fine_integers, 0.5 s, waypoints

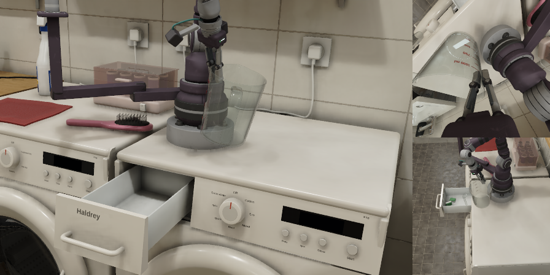R 139 -23 195, -31 27 -91, -88 -45 17, 4. Camera 1032 -396 371, -88 35 -32, 36 93 4
13902,-2296,19467,-25381,16163,6439,363

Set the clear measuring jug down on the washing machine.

8025,12944,16742,-27224,9419,6622,41
